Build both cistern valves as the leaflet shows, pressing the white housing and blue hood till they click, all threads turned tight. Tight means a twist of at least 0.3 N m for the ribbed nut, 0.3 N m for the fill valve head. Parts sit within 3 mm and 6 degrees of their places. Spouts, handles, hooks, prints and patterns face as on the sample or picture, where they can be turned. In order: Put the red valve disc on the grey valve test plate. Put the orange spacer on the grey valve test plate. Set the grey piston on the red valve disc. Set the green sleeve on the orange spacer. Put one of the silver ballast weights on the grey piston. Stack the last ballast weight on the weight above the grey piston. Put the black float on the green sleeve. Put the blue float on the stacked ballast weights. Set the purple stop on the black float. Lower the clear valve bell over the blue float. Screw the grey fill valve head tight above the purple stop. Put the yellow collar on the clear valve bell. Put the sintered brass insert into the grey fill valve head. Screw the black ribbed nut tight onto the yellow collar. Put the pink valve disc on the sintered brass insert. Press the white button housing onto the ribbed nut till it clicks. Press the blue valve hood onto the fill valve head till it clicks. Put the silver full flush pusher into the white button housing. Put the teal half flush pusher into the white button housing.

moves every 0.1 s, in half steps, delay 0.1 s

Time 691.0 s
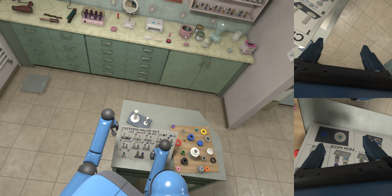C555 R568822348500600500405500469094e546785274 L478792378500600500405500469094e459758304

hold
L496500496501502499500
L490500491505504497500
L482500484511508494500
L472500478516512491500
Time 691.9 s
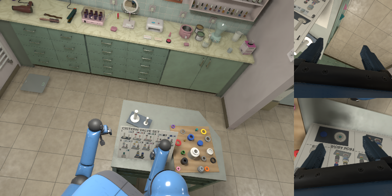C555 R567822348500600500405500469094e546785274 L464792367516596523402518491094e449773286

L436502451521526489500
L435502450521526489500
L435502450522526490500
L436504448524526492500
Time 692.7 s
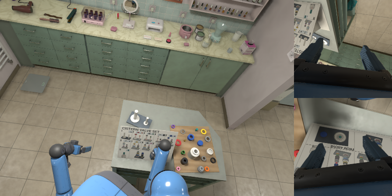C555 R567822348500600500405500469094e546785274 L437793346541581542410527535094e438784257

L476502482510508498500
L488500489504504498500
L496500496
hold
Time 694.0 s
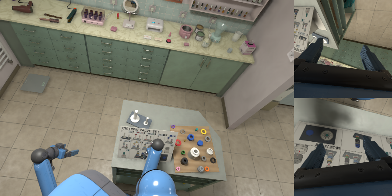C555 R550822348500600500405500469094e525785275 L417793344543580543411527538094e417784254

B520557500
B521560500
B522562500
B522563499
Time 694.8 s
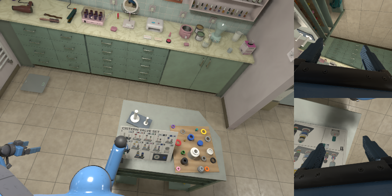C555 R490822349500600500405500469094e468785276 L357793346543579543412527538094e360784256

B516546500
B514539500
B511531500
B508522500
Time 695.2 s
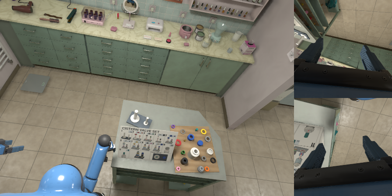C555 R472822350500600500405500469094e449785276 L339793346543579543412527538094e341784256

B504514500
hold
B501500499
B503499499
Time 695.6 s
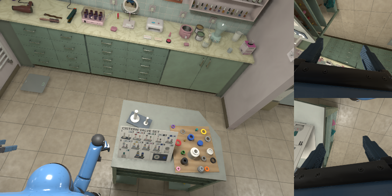C555 R467822350500600500405500469094e446785276 L334793346543579543412527538094e337784256

B505500499
B506501498
B508501498
B510501498
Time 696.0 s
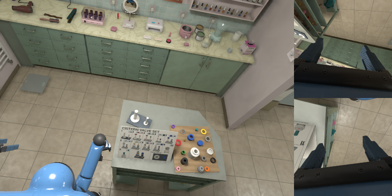C555 R468822352500600500405500470094e445785278 L335793349543580543412527539094e337784259

B512501497
B513500496
B515500496
B516500495
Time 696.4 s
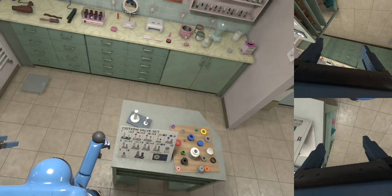C555 R467822357500600500404500471094e444785283 L334793355543579543412527540094e335784265

B518500495
B519500495
B521501494
B522501493
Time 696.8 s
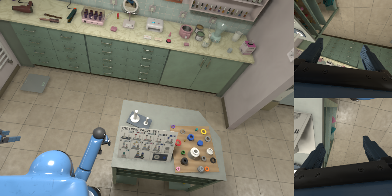C555 R466822364500600500404500472094e442785291 L333793364544579542413527541094e333784274

B524501493
B525500493
B527500493
B528500493
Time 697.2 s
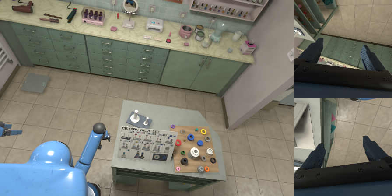C555 R465822371500600500403500474094e439785300 L332793375545579541414527543094e330784286

B529501492
B530501491
B532501491
B533500491
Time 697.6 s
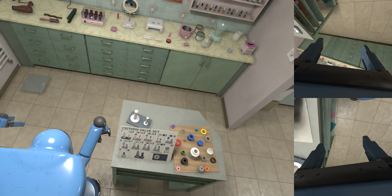C555 R464822382500600500403500477094e436785312 L331793389546579540415527545094e327784301

B534500491
B535501490
B536501490
B536500490
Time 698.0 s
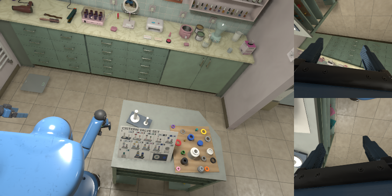C555 R463822397500600500402500480094e433785326 L331793408547579538416527548094e324784318

B537500490
B538501489
B539501489
B540501489
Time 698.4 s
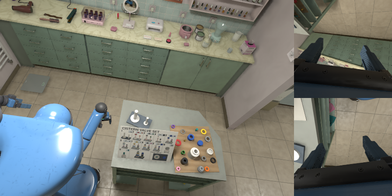C555 R463822408500600500401500483094e431785340 L331793423548579537418527550094e321784336

B541501489
B541500489
B541500488
B541501488
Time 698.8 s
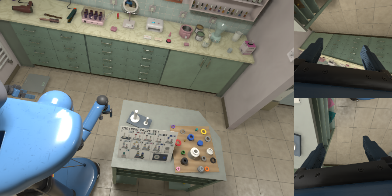C555 R463822424500600500401500486094e429785357 L332793443550579535419527553094e319784356

B542501488
B542500489
B542500489
B542501488
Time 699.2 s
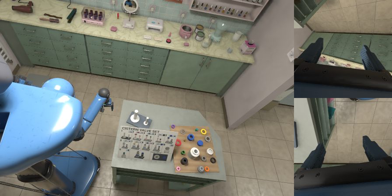C555 R464822441500600500400500490094e427785373 L333793466551579533422527556094e317784377

B542501488
B542501488
B542501488
B542501488
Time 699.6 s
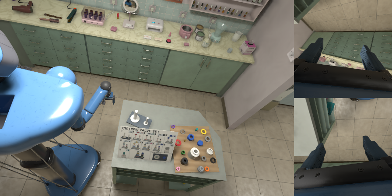C555 R465822454500600500400500494094e426785390 L335793483552579531424527559094e316784398

B541500489
B541500489
B541500489
B540501489
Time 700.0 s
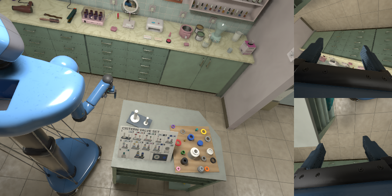C555 R467822469500600500400500497094e426785407 L338793503553579529426527561094e316784418

B539501489
B539501489
B539501489
B538501489
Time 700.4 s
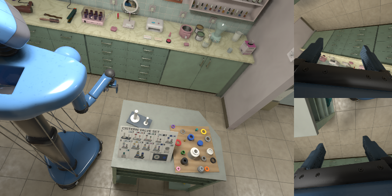C555 R469822483500600500400500500094e425785422 L342793521554579528428527564094e316784437

B536500490
B535500490
B535500490
B534501491
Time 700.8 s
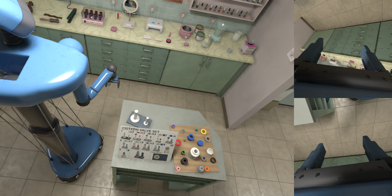C555 R472822498500600500400500504094e426785436 L346793541555579526430527566094e318784455

B533501491
B532501491
B530500492
B529500492
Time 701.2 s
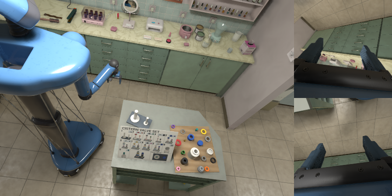C555 R474822508500600500400500506094e427785449 L349793554556579524432527568094e319784470

B528500492
B527501492
B525501493
B524501494
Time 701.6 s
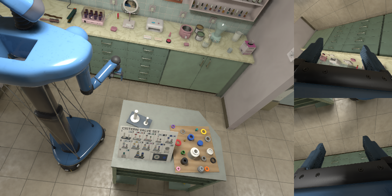C555 R477822518500600500400500509094e428785460 L353793566556580523433527570094e320784484

B522500494
B520500494
B519500495
B518501495
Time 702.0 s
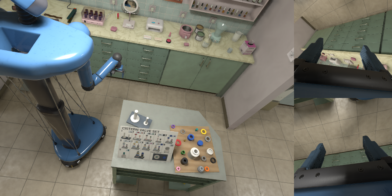C555 R479822526500600500401500511094e429785468 L356793577557579522435527571094e322784494

B516500495
B514500496
B513500497
B512501497
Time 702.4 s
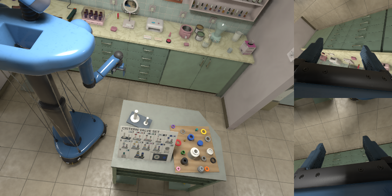C555 R480822532500600500401500512094e430785474 L358793584557579521436527572094e323784501

B510501497
B507500498
B506500498
B504500499
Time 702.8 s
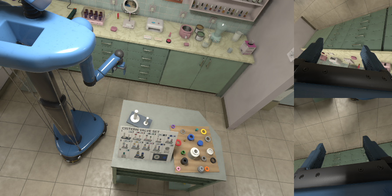C555 R481822534500600500401500513094e430785477 L359793588557579521436527572094e324784505

B503500499
hold
hold
hold
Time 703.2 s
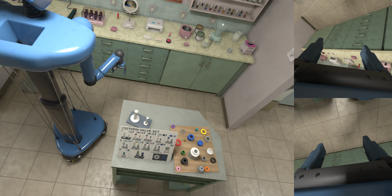C555 R481822535500600500401500513094e430785478 L360793589557579521436527572094e324784506

hold
B501499503
B502497507
B504495513
B506493518
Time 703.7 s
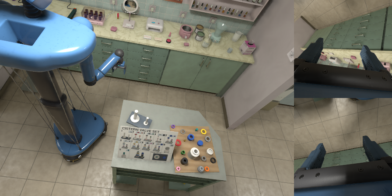C555 R481822538500600500401500511094e431785479 L358793589557579522435527571094e324784505

B507491523
B508489527
B510487532
B511486536
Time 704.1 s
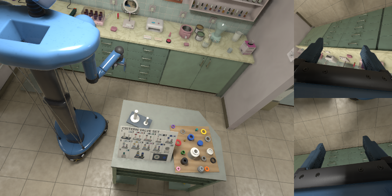C555 R480822550500600500400500503094e435785487 L353793590555579527429527565094e326784504

B512484541
B514483545
B516481549
B517479553
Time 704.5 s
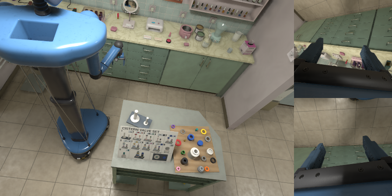C555 R475822568500600500401500489094e439785501 L345793591551579534421527555094e329784503

B518478558
B519477561
B520476564
B522474567
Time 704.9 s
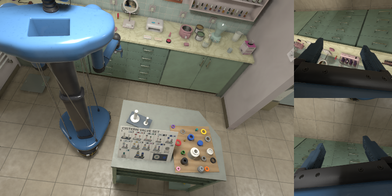C555 R467822590500600500404500473094e442785520 L334793591544579541413527542094e334784501

B523473570
B523473573
B524472576
B525471577
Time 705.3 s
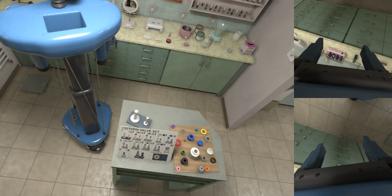C555 R447822620500600500413500450094e441785543 L318793588533579551405527519094e340784500

B526470579
B526470581
B526469583
B527469584
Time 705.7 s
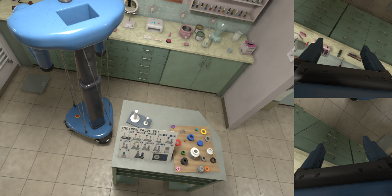C555 R421822643500600500429500430094e434785568 L304793581519579558404527495094e346784501

B527469584
B527468584
B528468585
B528468585
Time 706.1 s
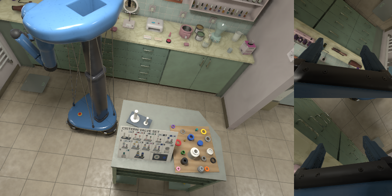C555 R392822659500600500446500416094e420785591 L292793571505579561408527473094e353784504

B527469584
B527469584
B527469583
B526469581
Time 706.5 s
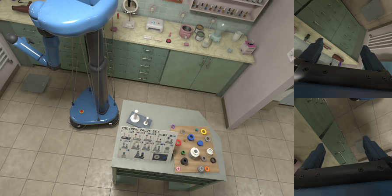C555 R356822668500600500470500405094e401785609 L282793557489579560418527450094e358784508

B525470579
B525471578
B524472576
B524472574
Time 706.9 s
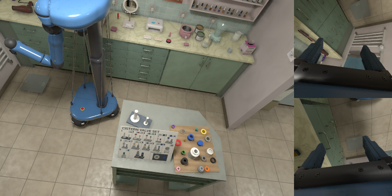C555 R321822668500600500494500400094e379785622 L277793543475579555432527431094e362784513

B523473571
B522475568
B520476564
B519477561
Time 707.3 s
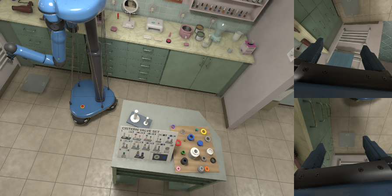C555 R291822660500600500516500401094e358785628 L274793528464579549449527418094e364784518

B518478558
B517479554
B515480550
B514482546
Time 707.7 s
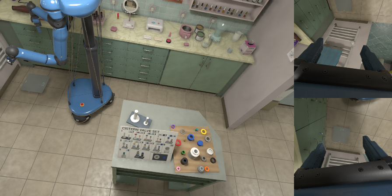C555 R269822650500600500533500406094e341785630 L275793517456579542464527411094e366784522

B513484542
B511486537
B510488532
B508489528
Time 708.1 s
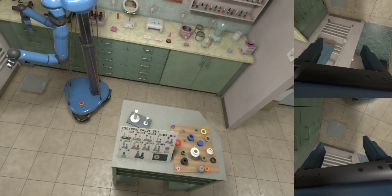C555 R254822640500600500544500410094e329785629 L277793509451579536475527407094e366784525

B507491523
B505493518
B504495513
B503496509
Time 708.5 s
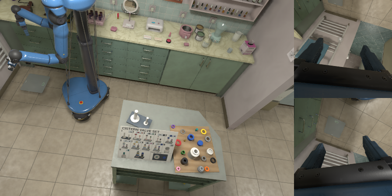C555 R246822634500600500551500414094e323785628 L278793505449579532482527405094e366784527

hold
hold
hold
hold
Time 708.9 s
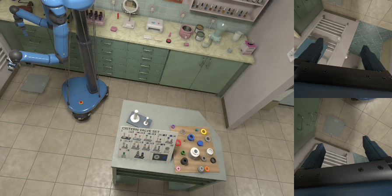C555 R245822633500600500551500414094e322785628 L278793504448579532482527405094e366784527

hold
hold
hold
B499501500
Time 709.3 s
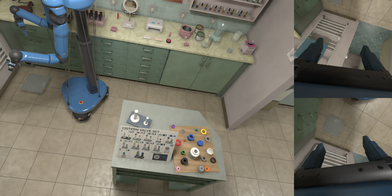C555 R245822633500600500551500414094e322785628 L278793504448579532482527405094e366784527

B497502500
B495504500
B493506500
B490507500
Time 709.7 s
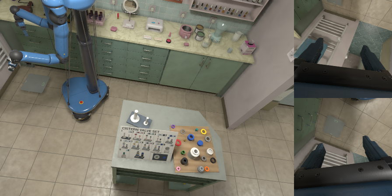C555 R248822633500600500551500414094e325785628 L281793504449580532483527405094e368784527

B488509500
B486511500
B485512500
B483513500
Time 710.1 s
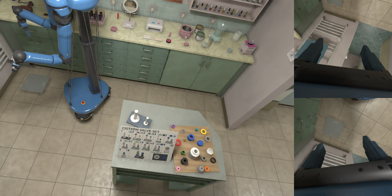C555 R254822632500600500551500414094e332785627 L287793503448580532482527405094e376784526

B480515500
B478517500
B477518500
B475520500
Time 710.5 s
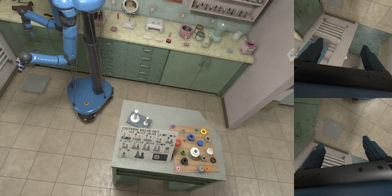C555 R265822630500600500551500414094e344785625 L298793502449580532483527405094e388784524

B472521499
B471522499
B470524500
B468525500
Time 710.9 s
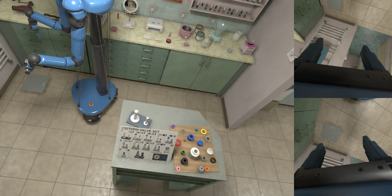C555 R281822629500600500551500414094e360785623 L314793500449579532482527405094e404784522

B466526500
B464527500
B463529500
B462530500
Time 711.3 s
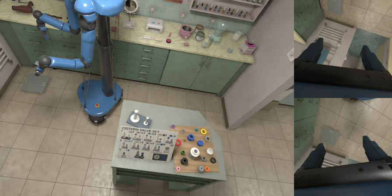C555 R303822626500600500551500414094e380785621 L336793497449579532482527405094e423784520

B461531500
B459531500
B458532499
B457533499
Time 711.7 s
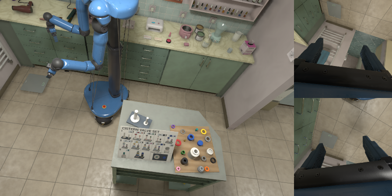C555 R323822624500600500551500414094e402785618 L355793495449579532482527405094e446784517

B457534500
B456534500
B455535500
B454536500
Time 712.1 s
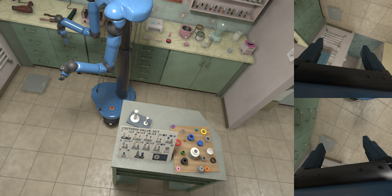C555 R350822620500600500551500414094e427785615 L383793492449579532482527405094e471784514

B453536500
B453536499
B453537499
B453537500
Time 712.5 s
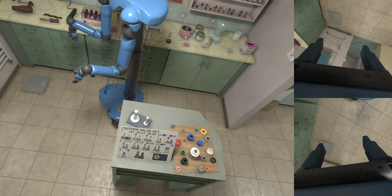C555 R374822618500600500551500414094e453785612 L406793489449579532482527405094e497784511

B452537500
B452537500
B452537500
B452537500
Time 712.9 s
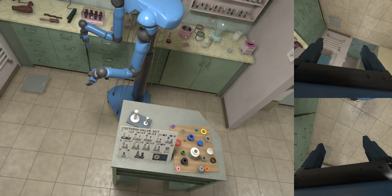C555 R400822614500600500551500414094e480785609 L433793485449579532482527405094e524784507

B452536499
B453536499
B454536500
B454536500
